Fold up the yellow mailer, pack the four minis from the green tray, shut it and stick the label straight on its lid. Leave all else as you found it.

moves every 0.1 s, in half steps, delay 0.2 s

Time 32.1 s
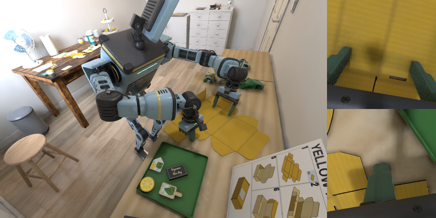C541 R524648361507599488422498438000e445585357 L571648407473594478437500578091e568605493

R521500514
R513500509
hold
hold
R508502501
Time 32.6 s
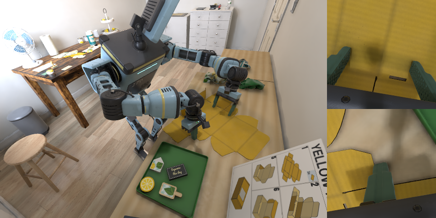C541 R527648364507599488422498438000e448585359 L571648407473594478437500578091e568605494

R512502503
hold
L500534500
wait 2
R510492503502500496500
R510482503503500494500
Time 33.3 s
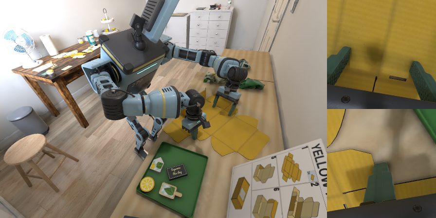C541 R528648364506599488422497438000e449585359 L571648407473594478437500578091e568605494

R510476505
R511476507
R513474507
R513478507502498498500
R504500500507498493500
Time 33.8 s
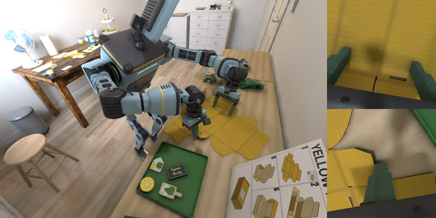C541 R529642365508599488422499438000e449583359 L571648407473594478437500577091e568605494

R493524491511500487500
R491538489512500485500e460520478
R497538494511500487500
R504524500507500493500
R510508505505500494500
